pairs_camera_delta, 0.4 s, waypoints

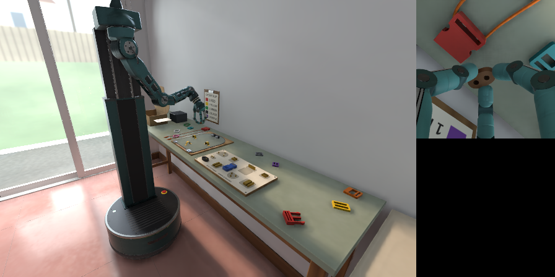R -56 -129 1455, 10 89 45, -84 -16 51, 21, tips 0 -19 152, 15 9 152, -16 9 152. Base. Camera 463, 0 -93 -36

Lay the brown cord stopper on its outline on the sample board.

position x=+42 y=+11 z=-135 rotation rx=+12.5 ry=+24.3 rz=-8.7 grip=-14 thumb thumb_x=+0 thumb_y=+4 thumb_z=-2 index index_x=-4 index_y=-2 index_z=-2 middle middle_x=+6 middle_y=-4 middle_z=-2 | base forward=+0 left=+0 turn_left=+0.0
